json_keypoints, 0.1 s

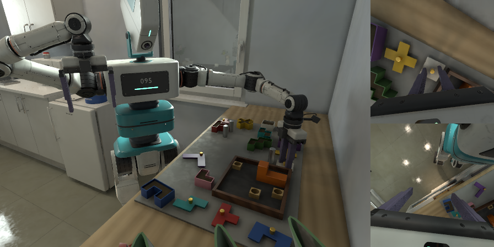R 284 -215 304, 0 0 -100, 0 100 0, 128. L 492 487 30, 0 0 -100, 97 -23 0, 36. Base. Camera 1085 -170 537, -87 32 -38, 35 94 -1
{"right": {"points": [284.2, -215.2, 423.7, 284.1, -289.0, 303.6, 284.2, -141.0, 303.8]}, "left": {"points": [492.0, 487.1, 150.3, 519.7, 480.6, 30.3, 464.8, 493.6, 30.2]}, "base": [0.0, 0.0, 0.000]}

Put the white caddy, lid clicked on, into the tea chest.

{"right": {"points": [284.0, -215.0, 423.5, 283.9, -288.9, 303.4, 284.0, -140.9, 303.6]}, "left": {"points": [491.8, 487.0, 140.8, 519.8, 480.7, 20.9, 464.9, 493.6, 20.7]}}
